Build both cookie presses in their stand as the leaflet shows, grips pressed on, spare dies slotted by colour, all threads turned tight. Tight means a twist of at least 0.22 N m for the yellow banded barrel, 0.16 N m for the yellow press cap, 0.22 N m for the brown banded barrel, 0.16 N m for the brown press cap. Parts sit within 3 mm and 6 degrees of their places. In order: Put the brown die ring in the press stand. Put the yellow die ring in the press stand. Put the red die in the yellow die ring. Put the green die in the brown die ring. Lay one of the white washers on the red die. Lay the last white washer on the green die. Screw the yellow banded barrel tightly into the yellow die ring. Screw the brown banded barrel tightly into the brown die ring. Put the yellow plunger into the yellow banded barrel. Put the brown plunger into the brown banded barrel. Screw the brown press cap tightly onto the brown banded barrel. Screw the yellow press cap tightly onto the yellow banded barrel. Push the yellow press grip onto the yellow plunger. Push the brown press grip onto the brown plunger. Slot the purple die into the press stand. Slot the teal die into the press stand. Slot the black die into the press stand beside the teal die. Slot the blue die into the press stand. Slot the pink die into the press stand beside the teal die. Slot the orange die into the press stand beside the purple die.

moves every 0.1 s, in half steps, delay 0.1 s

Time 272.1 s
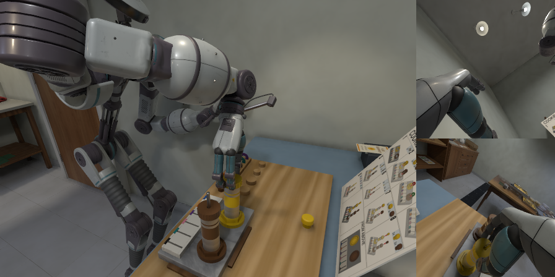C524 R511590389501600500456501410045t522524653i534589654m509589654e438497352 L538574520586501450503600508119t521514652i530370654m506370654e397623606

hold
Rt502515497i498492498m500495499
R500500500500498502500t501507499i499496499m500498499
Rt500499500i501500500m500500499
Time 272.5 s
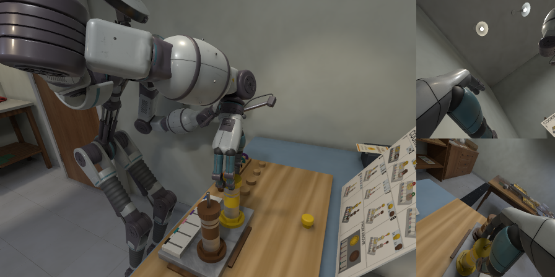C524 R511590389501600500456501410045t522524653i534589654m509589654e438497352 L538574520586501450503600508119t521514652i530370654m506370654e397623606

Ri501500500m500501500
Rt500499500i500501500
R500500500498492500500m500501500
R502500500500454500500t500499500i499502500m500502500e474488491
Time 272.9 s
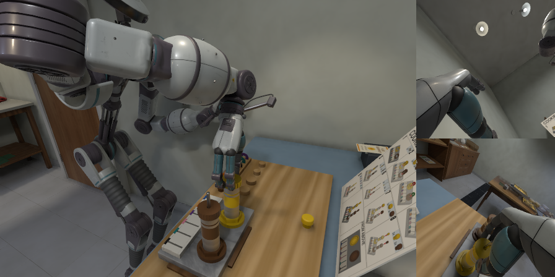C524 R511590389500600500457500410049t522522653i534591655m509590654e438497352 L538574520586501450503600508119t521514652i530370654m506370654e398623606

R500500500500414500500t500495500i500507500m500506500e443478480
R498498498500392500500i500507500m500507500
R496498500500386500500t500497500i500504500e395494462
R498500500502386498500t499500500m500502501e378506459
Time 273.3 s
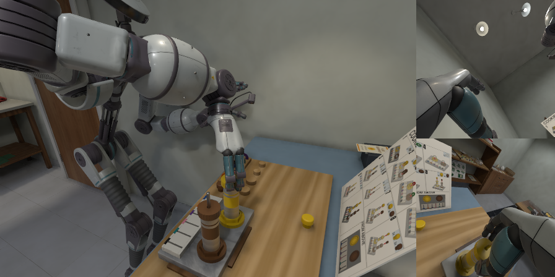C524 R511590389499600500515500401059t522517653i534597655m509597654e429495349 L538574520586501450504600508119t521514652i530370654m506370654e398623606

R500500500502386498500t500501500e369512463
R498500498502390498500
R498498498502396498500t500501500m500499500e379526475
R498500498502408498500
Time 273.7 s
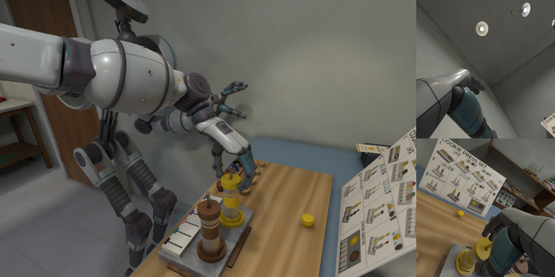C524 R511590389499600499580500441059t522518653i534597655m509598655e405496341 L538574520586501449503600508119t521514652i530370654m506370654e398623606

R500498500504418498500e428510493
R500500500504424500500
R500498500504430498500
R500500498502438498500e478492501
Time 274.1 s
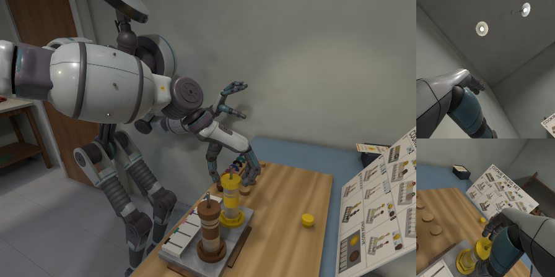C524 R511590389499600499600501494059t522519653i534597655m509597655e390498339 L538574520586501450503600508119t521514652i530370654m506370654e398623606

R500500498502444500500e492502500
R502500500502444500500e494528494
R502500500504444500500e492558488
R500502500504442500500e497572486
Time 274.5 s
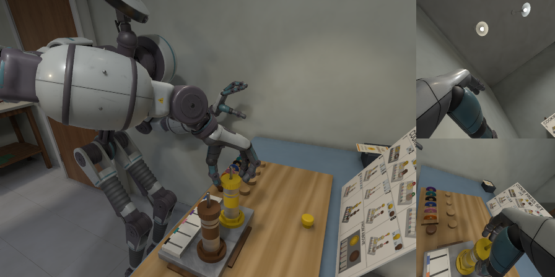C524 R511590389500600499594500535059t522519653i534597655m509597655e388500339 L538574520586501450503600508119t521514652i530370654m506370654e398623606

R500500500502440500500
R500500500502440500500
R500500502502434502500
R500500502502424502500
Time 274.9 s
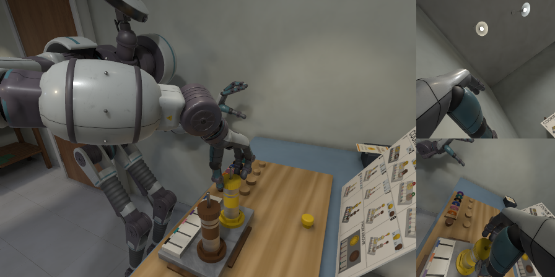C524 R511590389500600500571500570059t522519653i534597655m509597655e389511337 L538574520586501450503600508119t521514652i530370654m506370654e397622606

R502500500502416502500e568524503
R502502500500404502500
R500500500500394502500e609510516
R502498502500388502500
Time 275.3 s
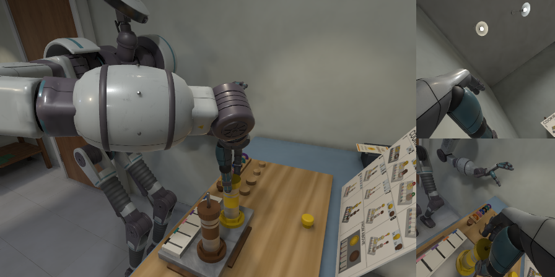C524 R511590389501600500516500599058t522519653i534597655m509597655e402517338 L538574520586501450503600508119t521514652i530370654m506370654e397623606

R502498500500386504500e615500529
R500502500498384504500e613488535
R500500500496386502500e605474538
R500498500496386502500e594472540
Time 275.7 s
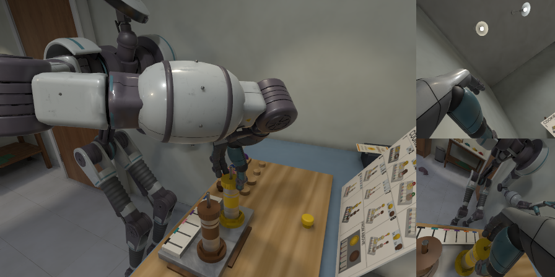C524 R511590389502600502440500580058t522519653i534597655m509597655e424517343 L538574520586501450503600508119t521514652i530370654m506370654e397623606

R500500500496386504500
R502498498496386502500e570456539
R500500498496394502500e549446532
R500494498494430502500
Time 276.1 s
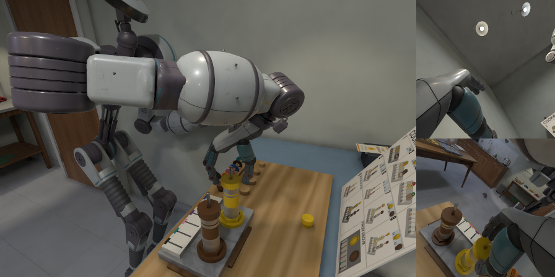C524 R511590389501600502401501513058t522519653i534597655m509597655e439512350 L538574520586501450503600508119t521514652i530370654m506370654e397623606

hold
hold
R500500496498500500500
Rt500502500i500498500m500498500
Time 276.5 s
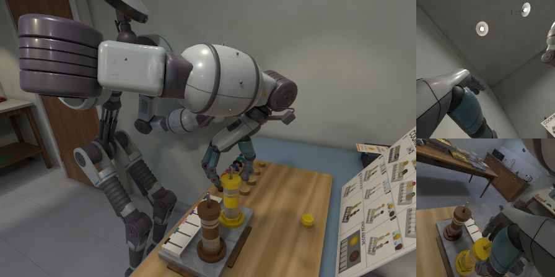C524 R511590389500600500400500492058t522519653i534597655m509597655e443507352 L538574520586501450503600508119t521514652i530370654m506370654e398623606

Rt500505500i500495500m500495500
R500500502500502500500m500495500
Rt500505500i500495500m500495500
R500502498500502500500t500504500i500495500m500495500
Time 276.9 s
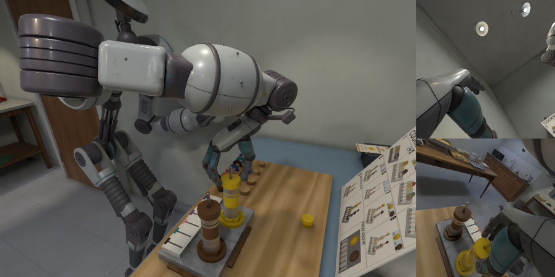C524 R511589389500600500400500492050t522522653i534593655m509593655e443507352 L538574520586501450503600508119t521514652i530370654m506370654e398623606

R500500498t500499500i500499500m500494500
Rt500504499i500499499m500498499
Rt501510498i499497499m500497498
R500502500500502500500t501517497i499494499m500495498
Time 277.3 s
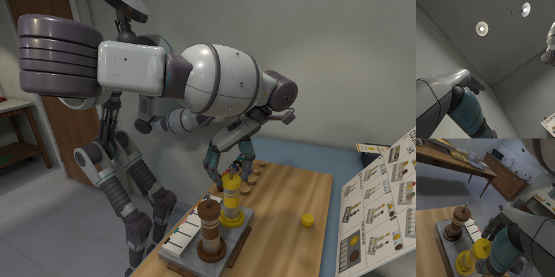C524 R511589389500600500400500493048t522522653i534591654m509590655e443507352 L538574520586501450503600508119t521514652i530370654m506370654e398623606

R500502500500516500500i499493499m500493498
R500502500500534500500t501515498i499492499m500492498
R500502500500566500500e479510487
R500504500500596498500e461510478
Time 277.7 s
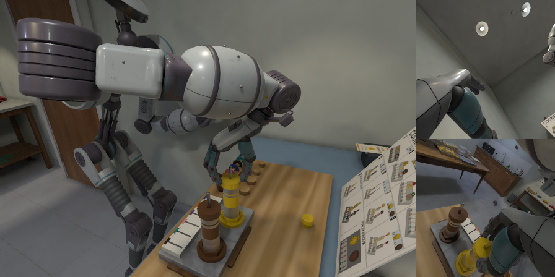C524 R511590389500600500400500509046t521524653i533591654m509590654e442508352 L538574520586501450503600508119t521514652i530370654m506370654e398623606

R498504498500610498500
R498504498502612498500e427514465
R498504500502612498500e415506465
R500502500502610498500
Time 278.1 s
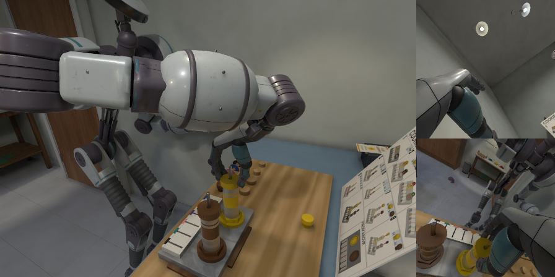C524 R511590389500600499434501575046t521524653i533590654m509590654e432511347 L538574520586501450503600508119t521514652i530370654m506370654e398623606

R500502500502606498500e397504466
R498504498502602498500
R498504500500598498500e399496478
R498504500500594496500e403486484
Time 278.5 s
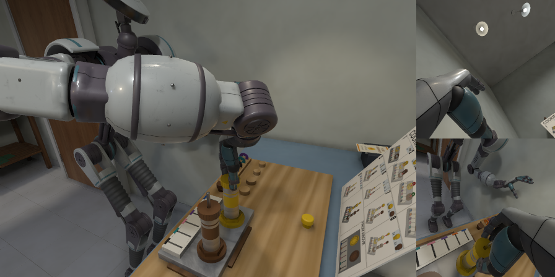C524 R511590389499600500502501600046t521524653i533590654m509590654e414511340 L538574520586501450503600508119t521514652i530370654m506370654e398623606

R500504500500588496500
R498504500500584496500e424478495
R498504500500578498500
R498504500500574498500
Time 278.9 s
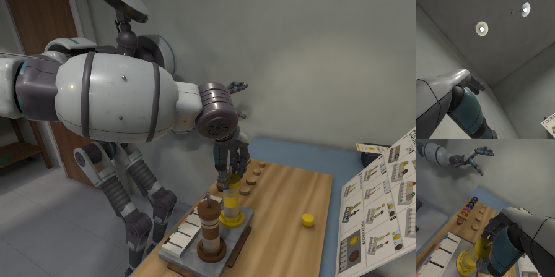C524 R511589389499600500560500580046t521524653i533590654m509590654e397507338 L538574520586501450503600508119t521514652i530370654m506370654e398623606

R498504500498566498500t503515497e466458507
R498502500498560498500
R500502500498556498500e482472505
R500504502498554498500e480506497
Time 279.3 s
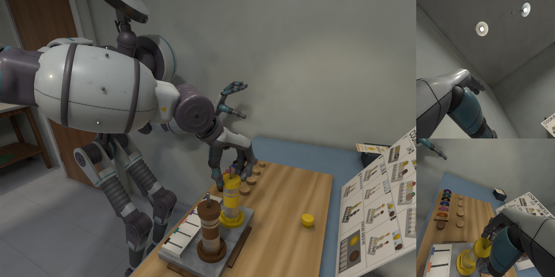C524 R511589389500600501589500545046t522524653i533590654m509590654e389499339 L538574520586501450504600508119t521514652i530370654m506370654e398623606

R500504502498554500500e484536491
R498504500498556500500e492548492
R500502498498560500500
R500502500498562500500
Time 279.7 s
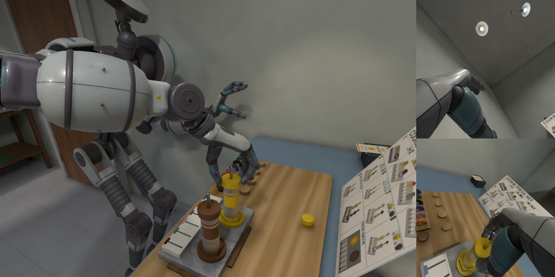C524 R511590389500600501600500508046t522524653i533591654m509590654e386504338 L538574520586501450503600508119t521514652i530370654m506370654e398623606

R500502502498562500500
R500502502498562500500e544494504
R500502502498564500500
R500502502498568500500
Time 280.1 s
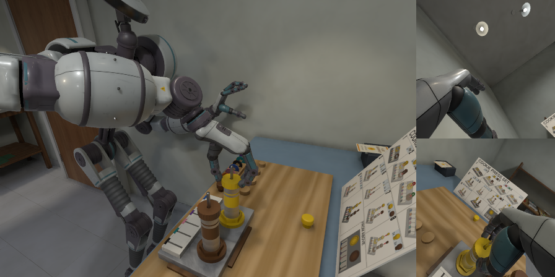C524 R511590389500600501593500464046t522524653i533591654m509590654e390506338 L538574520586501450504600508119t521514652i530370654m506370654e398623606

R502502502498572502500e582486511
R502502502498576502500
R502500502498580502500e601480522
R500500502498586502500
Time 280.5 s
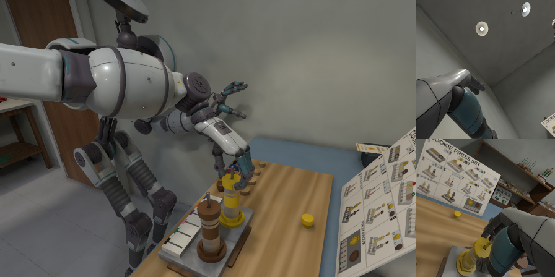C524 R511590389501600501563500423046t522524653i533591654m509590654e404504340 L538574520586501450503600508119t521514652i530370654m506370654e397623606

R500500502498590502500e611476535
R500502502498596504500e611478539
R502500502498600504500
R502500502498604504500e596492542
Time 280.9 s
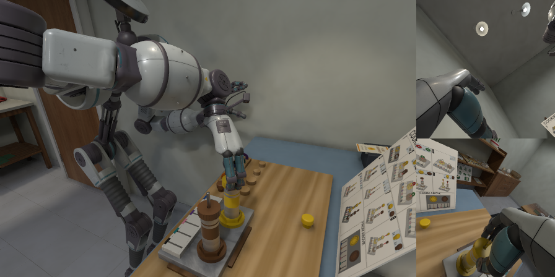C524 R511590389501600501503501400046t522524653i533591654m509590654e424500345 L538574520586501450503600508119t521514652i530370654m506370654e397623606

R500500502498588502500e574480539
R500500502498548502500
R500500502500516502500
hold
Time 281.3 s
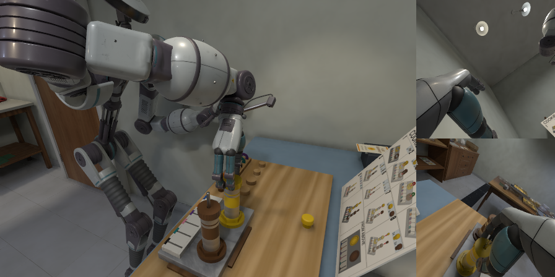C524 R511590389501600499456500410046t522524653i533591654m509590654e438498352 L538574520586501450503600508119t521514652i530370654m506370654e397623606

hold
R500500500500498500500t501508499i500496499m500496499
R500500500500496500500t500501500i500499500m500499500
R500500500t500499500i500501500m500501500
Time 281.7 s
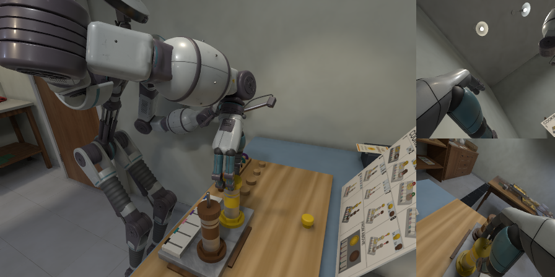C524 R511590389500600499456500410046t522524653i534591654m509590654e438498352 L538574520586501450503600508119t521514652i530370654m506370654e398623606

hold
Rt500499500i500501500m500501500
R500500500502494500500i500501500m500501500
R500500500502456500500t500496500i500505500m500505500e472486491
R500500498500414500500i500505500m500507500
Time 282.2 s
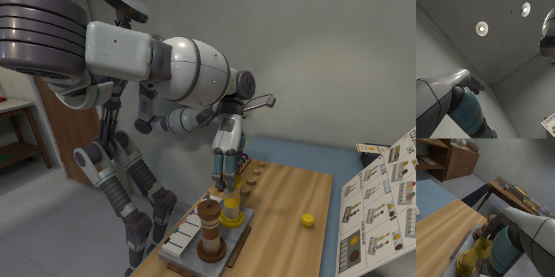C524 R511590389500600500458500409050t522522653i534593654m509592654e438498352 L538574520586501450503600508119t521514652i530370654m506370654e398623606

R498500500500392500500m500506500e419484471
R498498500500388500500i500501500m500502500
R500500500500386500500e383504461
R498502500502386500500t499500500m500499500e369510463
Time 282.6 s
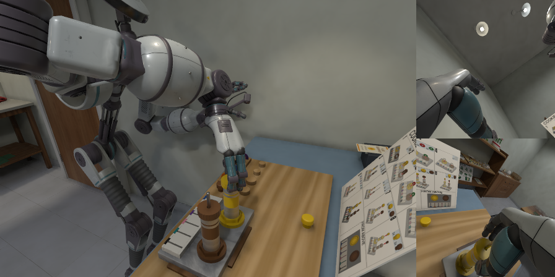C524 R511590389499600500524500403059t522518653i534597654m509598654e424495346 L538573520586501450504600508119t521514652i530370654m506370654e398623606

R498500500502390498500
R498498498502396498500e375526473
R498500498502406498500e397522482
R500500498504416498500
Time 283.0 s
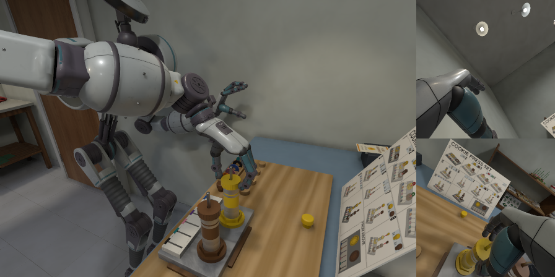C524 R511590389499600499585501447059t521518653i534597654m509598654e400498340 L538574520586501449504600508119t521514652i530370654m506370654e398623606

R500502500504422498500e446502498
R500500500504430498500
R500498500502438500500
R500498500502444500500
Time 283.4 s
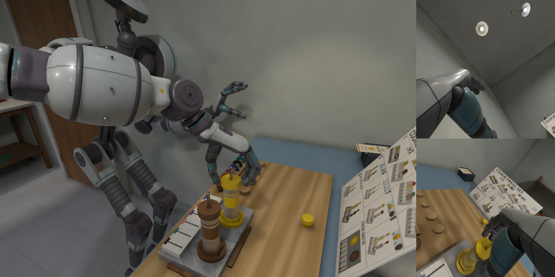C524 R511590389499600499600501500059t521518653i534597654m509598654e389499339 L538574520586501450503600508119t521514652i530370654m506370654e398623606

R500500498502446500500e494520496
R502502498504446500500e496550490
R500502500504442500500e502570488
R500500500502440500500e508570488
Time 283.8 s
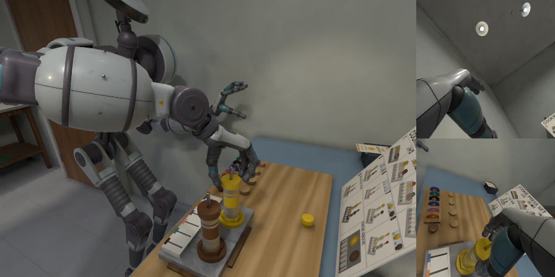C524 R511590389500600499592501539059t521518653i534597654m509598654e387503338 L538574520586501450503600508119t521514652i530370654m506370654e398623606

R500500500502440500500
R502500500502432500500
R500504502502424502500
R502500502502414502500e570520503
